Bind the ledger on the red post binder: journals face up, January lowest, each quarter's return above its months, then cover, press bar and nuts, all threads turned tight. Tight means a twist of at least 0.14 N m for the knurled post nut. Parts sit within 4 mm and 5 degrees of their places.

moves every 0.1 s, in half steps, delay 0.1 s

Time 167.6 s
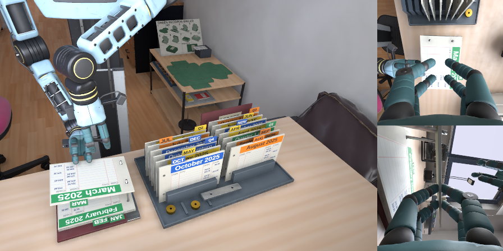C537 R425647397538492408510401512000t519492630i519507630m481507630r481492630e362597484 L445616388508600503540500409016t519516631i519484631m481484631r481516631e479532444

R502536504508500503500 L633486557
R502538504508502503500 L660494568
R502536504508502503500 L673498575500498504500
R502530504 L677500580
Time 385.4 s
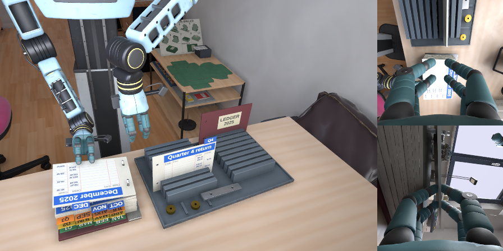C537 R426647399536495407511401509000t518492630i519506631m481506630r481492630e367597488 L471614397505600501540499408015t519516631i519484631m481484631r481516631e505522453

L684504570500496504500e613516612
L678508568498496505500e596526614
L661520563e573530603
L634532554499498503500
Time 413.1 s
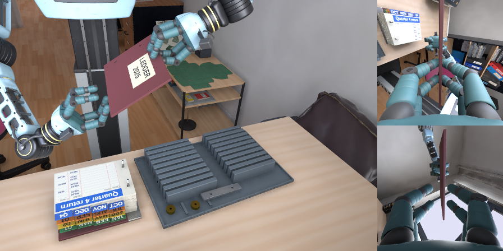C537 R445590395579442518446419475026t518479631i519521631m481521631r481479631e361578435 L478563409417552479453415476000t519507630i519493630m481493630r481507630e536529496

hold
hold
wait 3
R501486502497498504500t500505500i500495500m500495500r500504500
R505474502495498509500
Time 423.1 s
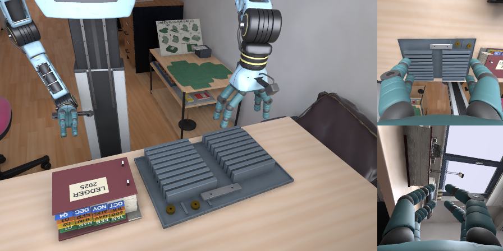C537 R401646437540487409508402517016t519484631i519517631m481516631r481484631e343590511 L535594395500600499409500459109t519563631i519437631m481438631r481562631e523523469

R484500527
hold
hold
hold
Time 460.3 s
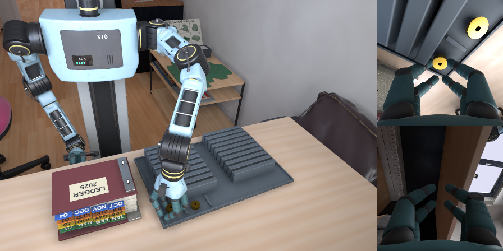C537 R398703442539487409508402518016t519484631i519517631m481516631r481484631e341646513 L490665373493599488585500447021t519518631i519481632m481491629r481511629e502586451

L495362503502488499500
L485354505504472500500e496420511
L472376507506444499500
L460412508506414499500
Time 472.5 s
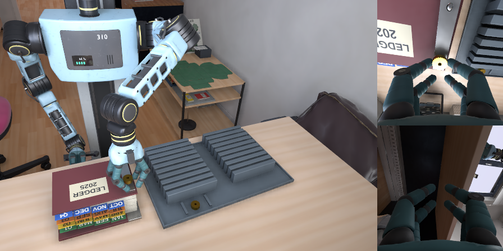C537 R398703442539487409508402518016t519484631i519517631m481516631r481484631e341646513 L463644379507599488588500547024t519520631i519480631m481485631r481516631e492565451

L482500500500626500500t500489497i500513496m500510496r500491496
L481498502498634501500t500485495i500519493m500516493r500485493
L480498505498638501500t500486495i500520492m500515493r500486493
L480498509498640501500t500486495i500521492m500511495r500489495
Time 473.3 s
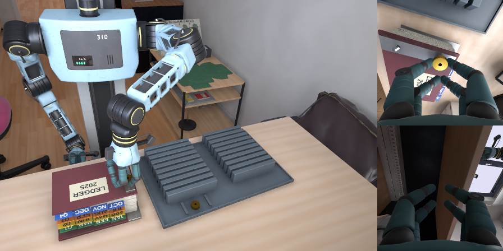C537 R398703442539487409508402518016t519484631i519517631m481516631r481484631e341646513 L458644380488599493555500416019t519518631i519482631m481495628r481507628e499573451

L495498522500642500500
L500498522500642500500
L504498522500640500500e485512492
L508498521500640500500e483508492
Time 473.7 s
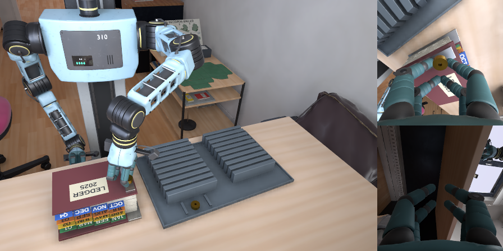C537 R398703442539487409508402518016t519484631i519517631m481516631r481484631e341646513 L457644384487599504478500402019t519518631i519482631m481495628r481507628e498577450

L511498519500640500500
L512498516501640502500
L516498515501640502500
L519498511500640500500
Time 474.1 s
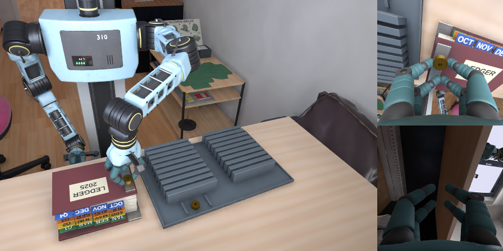C537 R398703442539487409508402518016t519484631i519517631m481516631r481484631e341646513 L459644386493599512415500447019t519518631i519482631m481495628r481507628e495579449

L519498507500642500500
L519498502500642500500
L520498500500640500500
L518498496500640500500
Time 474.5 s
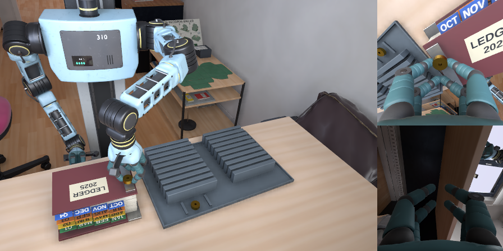C537 R398703442539487409508402518016t519484631i519517631m481516631r481484631e341646513 L462644387503599514403500524019t519518631i519482631m481495628r481507628e494580448

L516498492500640500500
L515498489500642500500e503492501
L511498486500642500500
L508498483498642501500
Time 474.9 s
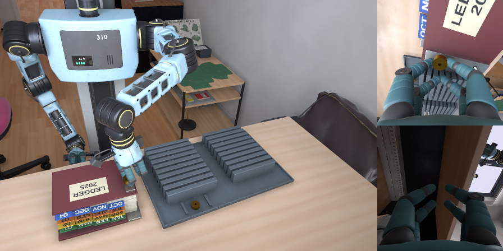C537 R398703442539487409508402518016t519484631i519517631m481516631r481484631e341646513 L465644385512599508449500586019t519517631i519482632m481495628r481507628e494580448

L505498482498640501500
L500498482497634499500
L499498489499596498500
L499498494500554500500
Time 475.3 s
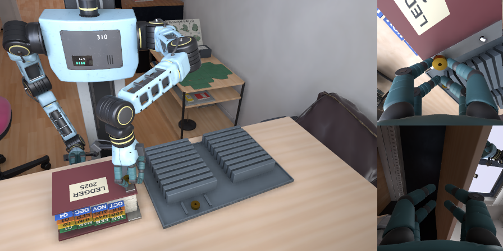C537 R398703442539487409508402518016t519484631i519517631m481516631r481484631e341646513 L465644382514599497523500597019t519517631i519482632m481495628r481507628e496579449

L499498498500522500500
hold
hold
hold
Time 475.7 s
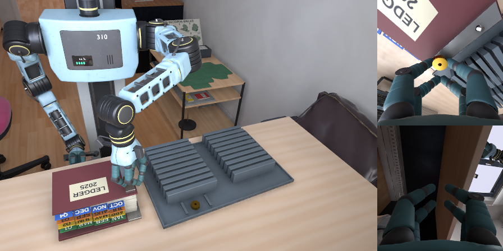C537 R398703442539487409508402518016t519484631i519517631m481516631r481484631e341646513 L465644381513599494538500592019t519517631i519482631m481495628r481507628e497579449

L502498504500492500500t500493498i500511496m500505498r500495498
L503498505500478500500t500499500i500499500m500499500r500499500
L502498510500440500500t500502500i500498500m500498500r500502500
L502498514500402500500t500504500i500496500m500496500r500504500
L498500519500376500500t500505500i500496500m500496500r500505500
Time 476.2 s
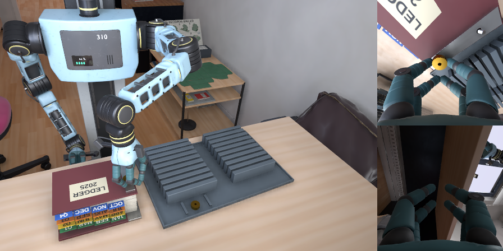C537 R398703442539487409508402518016t519484631i519517631m481516631r481484631e341646513 L466644382514599496526500596022t519518631i519480632m481493628r481508628e497579449

L497500521500364500500
L492500521500358500500i500499500m500496501r500504501e487498495
L489498519500356500500t500499500i500501500m500491502r500507502
L485498516500356500500m500490502r500508502
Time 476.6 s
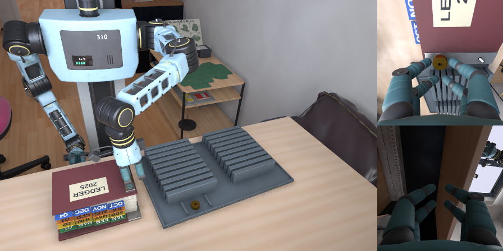C537 R398703442539487409508402518016t519484631i519517631m481516631r481484631e341646513 L465645385512599506455500589030t519523631i519476632m481490628r481512628e494580448

L484498514500356500500t499499500m500491502r500507502
L481500511500356500500i500501499r500505501
L481500507500356500500m500497501r500503501
L480498500500356500500
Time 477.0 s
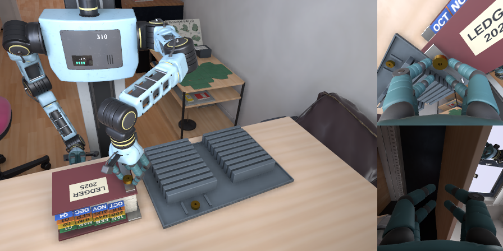C537 R398703442539487409508402518016t519484631i519517631m481516631r481484631e341646513 L462644387504599513404500529028t519522631i519477632m481480630r481520630e494580448

L481498498500356500500
L481498493500356500500m500499500r500501500e511494504
L482498491500356500500e512488506
L485498487501356502500e512484507
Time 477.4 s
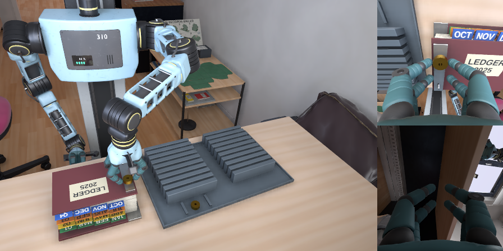C537 R398703442539487409508402518016t519484631i519517631m481516631r481484631e341646513 L459645387493599512413500450027t518522631i519478631m481479631r481521631e495580449

L490498485501356502500e516486510
L494498483500356500500
L497498484500356500500
L500498482500356500500
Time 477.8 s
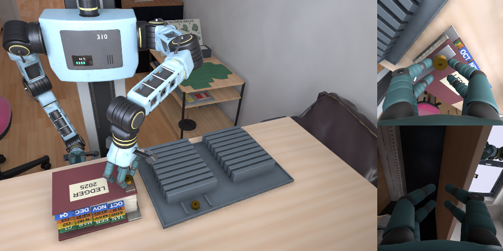C537 R398703442539487409508402518016t519484631i519517631m481516631r481484631e341646513 L457644384486599503477500403027t518522631i519478631m481478631r481522631e498577450

L505498482500356500500
L508500485500356500500
L513498485498356501500
L515498489498356501500e488466503
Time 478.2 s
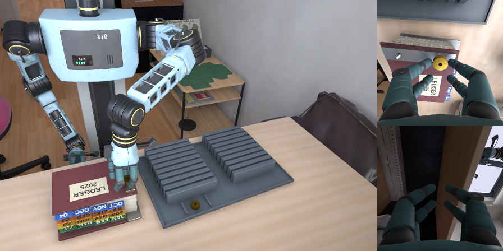C537 R398703442539487409508402518016t519484631i519517631m481516631r481484631e341646513 L458644380489599493555500417027t518522631i519478631m481478631r481522631e499574451

L518498491498356501500
L519498498500356500500
L521498501500356500500
L520498504500356500500
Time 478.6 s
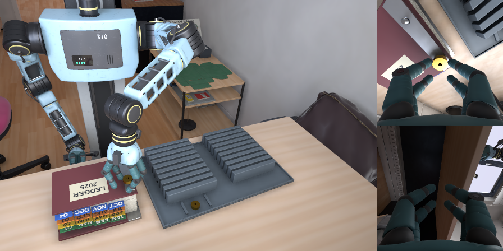C537 R398703442539487409508402518016t519484631i519517631m481516631r481484631e341646513 L461645378498599486599500483027t518522631i519478631m481478631r481522631e496569451

L519498507498364501500
L512500507500402500500
L507498506500444500500
hold
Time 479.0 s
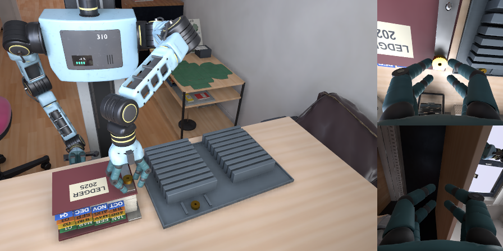C537 R398703442539487409508402518016t519484631i519517631m481516631r481484631e341646513 L464645379508599488584500554027t518522631i519478631m481478631r481522631e492566450

hold
hold
hold
L498500501500508500500t500495500i500509500m500505500r500495500
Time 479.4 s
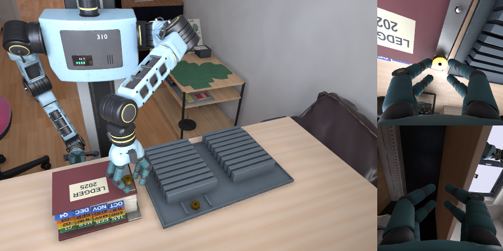C537 R398703442539487409508402518016t519484631i519517631m481516631r481484631e341646513 L464644379509599489578500563027t518522631i519478631m481478631r481522631e492565450

L498500501500518500500
L496500500500530500500t500494500i500504500
L496500500500544500500t500499500i500498500m500505500r500495500
L490500498500574500500m500505500r500495500
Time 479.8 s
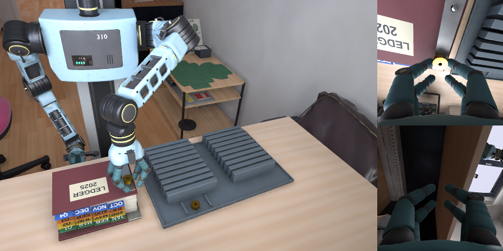C537 R398703442539487409508402518016t519484631i519517631m481516631r481484631e341646513 L464644379507599488584500554021t518519632i519481632m481483631r481518631e492566450

L486498498498604501500t500498499i500503499m500502500r500498500
L481498498498626501500t500493498i500511497m500506498r500494498
L481498502498636501500t500488496i500518494m500512495r500488495
L480498505500640500500t500484494i500523491m500516492r500484492
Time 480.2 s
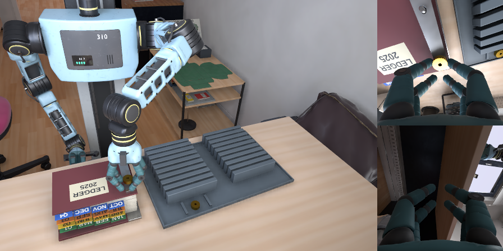C537 R398703442539487409508402518016t519484631i519517631m481516631r481484631e341646513 L461644378499599486600500499021t519519632i519481631m481488630r481513630e496568451

L482498509500640500500i500521491
L482498513500640500500i500522491e508524498
L485498516498640501500m500508496r500492496e505522497
L487498519498640501500
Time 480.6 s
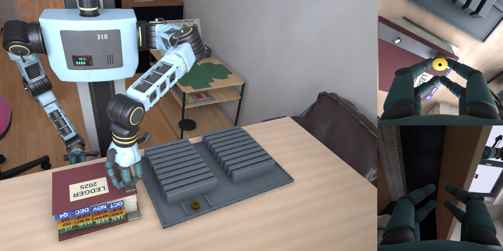C537 R398703442539487409508402518016t519484631i519517631m481516631r481484631e341646513 L458645380490599491570501428020t519518631i519482631m481494627r481506627e498573451

L492498521498642501500
L495498522500642500500
L500498522500642500500
L502498523500640500500
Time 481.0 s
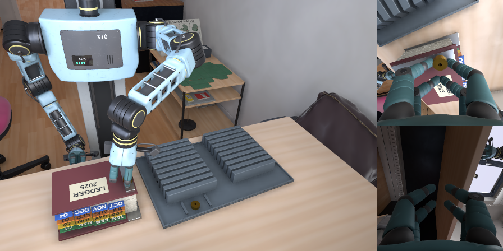C537 R398703442539487409508402518016t519484631i519517631m481516631r481484631e341646513 L457645383486599501497500400020t519518631i519482631m481494627r481506627e499576450

L506498522500640500500
L511498519500640500500
L513498518500640500500
L516498515500640500500
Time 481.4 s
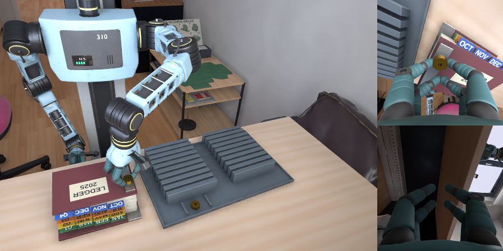C537 R398703442539487409508402518016t519484631i519517631m481516631r481484631e341646513 L458645386490599510427500432020t519518631i519482631m481494627r481506627e496579449

L519498511500640500500
L520498506500642500500e483496492
L521498501500642500500
L520498500499642498500
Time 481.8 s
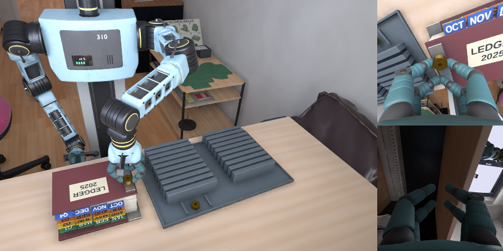C537 R398703442539487409508402518016t519484631i519517631m481516631r481484631e341646513 L461645387500599514400500505019t519518631i519482631m481494627r481506627e494580448

L518498496499640498500
L516498492500640500500
L515498489500640500500
L511498486500642500500
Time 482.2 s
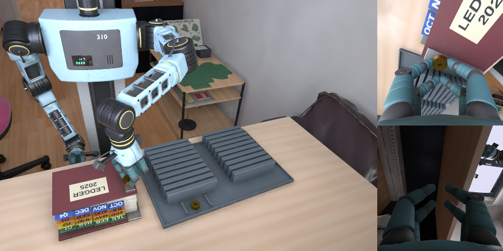C537 R398703442539487409508402518016t519484631i519517631m481516631r481484631e341646513 L464645386510599510433500575019t519517631i519481631m481494627r481506627e494579448

L508498483500642500500
L503498483500642500500
L500498482500634500500
L499498489499596498500
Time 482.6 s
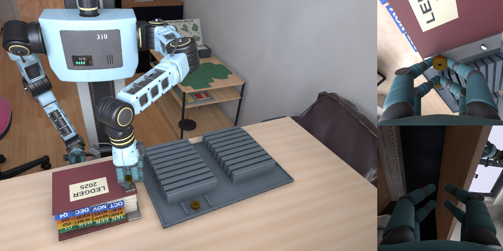C537 R398703442539487409508402518016t519484631i519517631m481516631r481484631e341646513 L466645383514599499507500600019t519517631i519481631m481494627r481506627e495579449

L499498494499554498500
hold
hold
hold
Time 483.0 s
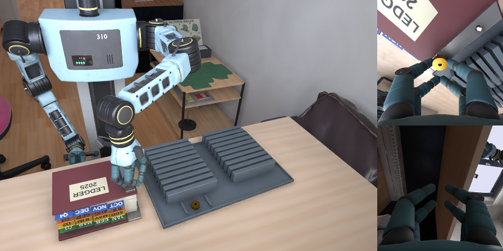C537 R398703442539487409508402518016t519484631i519517631m481516631r481484631e341646513 L465645381514599495539500592019t519517631i519481631m481494627r481506627e497580449

L501498502
L501498502500496500500t500492497i500512496m500504498r500496498
L502498504500488500500t500499500i500499500m500499500r500499500
L503498507500460500500t500502500i500498500m500498500r500502500
L504498514498420501500t500504500i500496500m500496500r500504500
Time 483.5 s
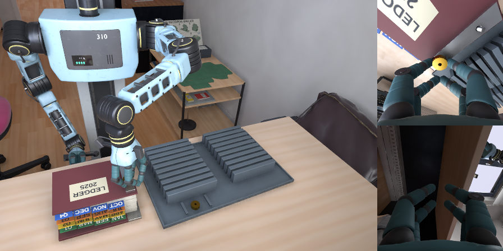C537 R398703442539487409508402518016t519484631i519517631m481516631r481484631e341646513 L465645381514599495535500594022t519518631i519480632m481493627r481507627e497580449

L500498518498388501500t500504500i500496500m500496500r500505500e486498493
L497500521500368500500i500497500e481494493
L494498520500360500500t500501500i500500499m500492502r500508502e484500494
L490498520500356500500m500491503r500509503e487500495
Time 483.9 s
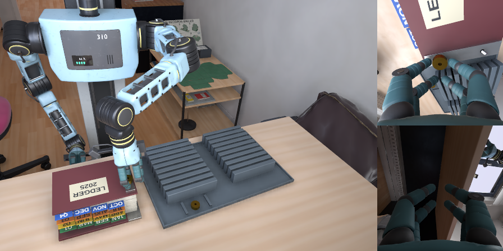C537 R398703442539487409508402518016t519484631i519517631m481516631r481484631e341646513 L466645384514599503475500597029t519522631i519476632m481489628r481511627e495579448

L488498517500356500500i500501500m500491503r500509503
L485500516500356500500m500494502
L484500512500356500500m500496501r500504501
L482500509500356500500
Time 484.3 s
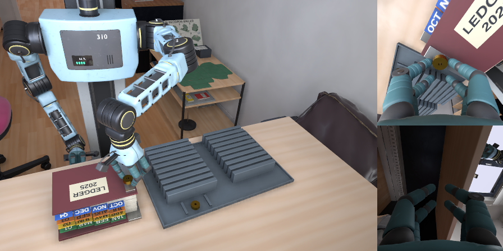C537 R398703442539487409508402518016t519484631i519517631m481516631r481484631e341646513 L463645387507599512412500548028t519522631i519477631m481480631r481520630e493579448

L479498503500356500500
L479498499500356500500
L480498496500356500500
L481498493500356500500
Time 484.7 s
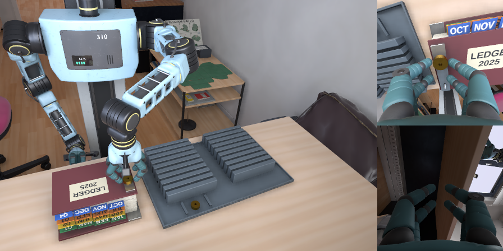C537 R398703442539487409508402518016t519484631i519517631m481516631r481484631e341646513 L460645387496599513405500469028t519522631i519477631m481479631r481521631e494580448

L484498490500356500500e514490507
L489498485501356502500e516486510
L492498484501356502500e513480509
L496498482500356500500e513484509
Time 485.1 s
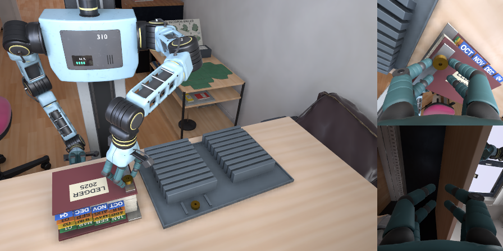C537 R398703442539487409508402518016t519484631i519517631m481516631r481484631e341646513 L457645385487599506458500409028t519522631i519477631m481479631r481521631e497579449

L499498483500356500500e511480508
L503498483500356500500e505476506
L508498483500356500500
L510500484500356500500
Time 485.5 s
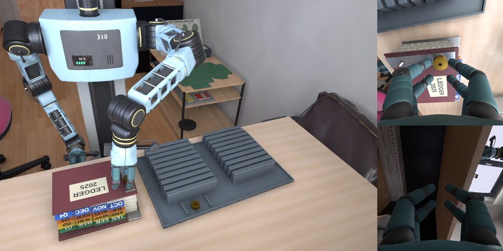C537 R398703442539487409508402518016t519484631i519517631m481516631r481484631e341646513 L457645381487599495537500407028t519522631i519477631m481479631r481522631e499575451

L514498487498356501500
L515498490498356501500
L518498496498356501500
L519498498500356500500
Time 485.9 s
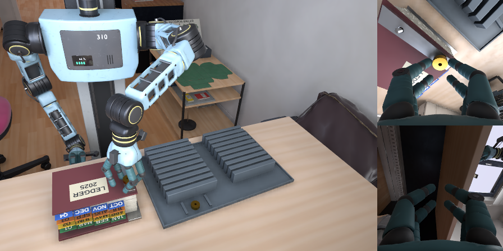C537 R398703442539487409508402518016t519484631i519517631m481516631r481484631e341646513 L460645379495599487593500463028t519522631i519477631m481479631r481522631e498571451

L521498501500356500500
L520498506500356500500
L515498508500380500500
L510498506500422500500
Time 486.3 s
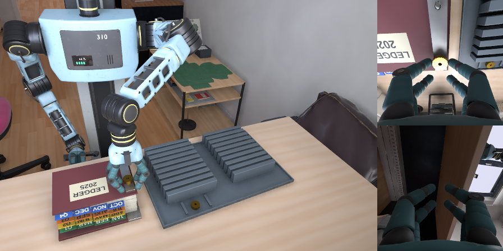C537 R398703442539487409508402518016t519484631i519517631m481516631r481484631e341646513 L463645379506599487591500541028t519522631i519477631m481479631r481522631e494567451

hold
hold
hold
hold
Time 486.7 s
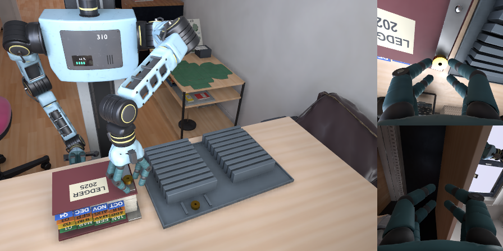C537 R398703442539487409508402518016t519484631i519517631m481516631r481484631e341646513 L464645379509599489578500562028t519522631i519477631m481479631r481521631e492566450

L499500503500508500500t500494500i500506500m500504501r500496501
L496500502500518500500
L496500500500530500500t500494500i500506500m500505500r500495500
L495498498500544500500t500500499i500501500m500506500r500494500
